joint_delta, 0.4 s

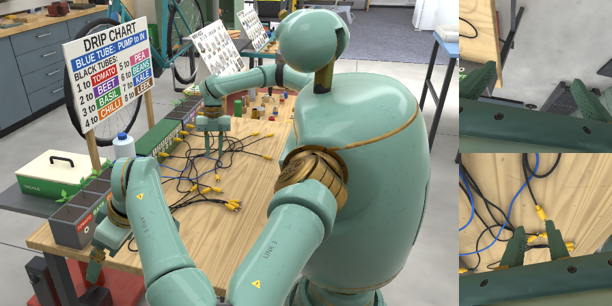R joints 94 58 -83 115 128 -96 -24, 453 -207 88, -9 30 -95, -95 -31 -1, 30. L joints 58 82 -32 132 109 -104 79, 459 360 166, 43 -1 -90, 0 100 -1, 110. Torso joints 230. Base. Camera 63 799 692, 28 -83 -49, -95 -31 -2

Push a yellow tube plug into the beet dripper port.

R466458496513480498440500 L499500500500500501499500 B500500500
